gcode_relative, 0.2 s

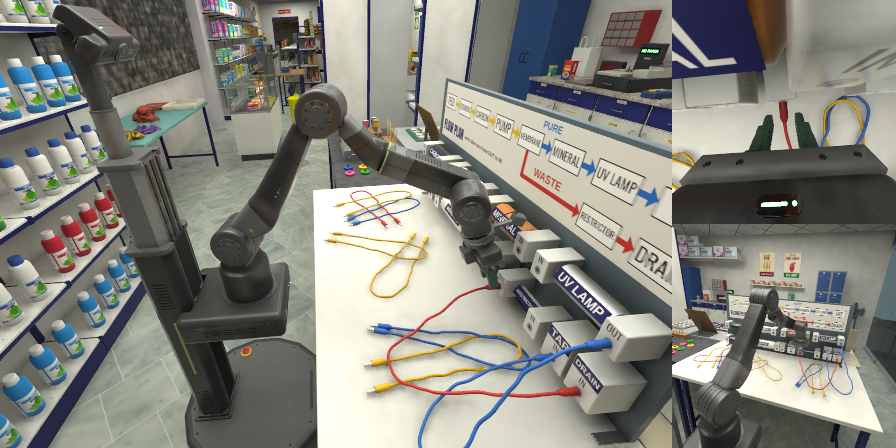R 694 -198 106, 37 0 -93, -1 -100 0, 30. Base. Camera 305 -789 635, 4 86 -51, 100 -7 -5

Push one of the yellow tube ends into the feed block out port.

G91 G1 X-5.6 Y0.7 Z13.1
